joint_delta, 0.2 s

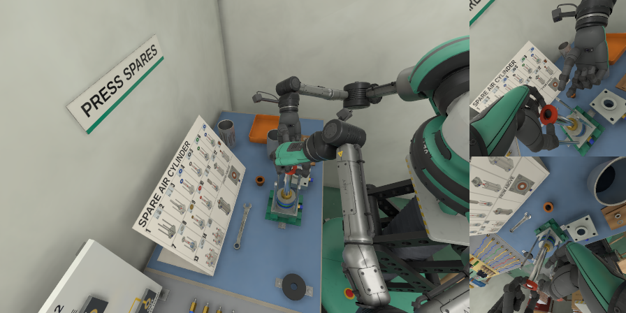R joints 44 34 -32 103 95 -89 126, 443 -14 211, -21 98 -5, 1 -5 -100, 14, tips 15 26 125, 15 67 126, 6 44 75, -10 41 66, -22 39 60. L joints 75 45 -63 130 53 -89 59, 428 58 217, 0 -1 -100, -95 30 0, 21, tips 17 -22 106, 17 -72 107, 6 -45 65, -10 -42 57, -21 -41 52. Torso joints 262. Base. Camera 426 465 729, 25 -63 -74, -96 -26 -10

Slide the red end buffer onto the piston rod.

R500500500500500500500499t499500499i500500500m500500500r500500500l500500500 L488504492503484510502485t500497499i500504499m500500499r500500500l500500500 B500500500
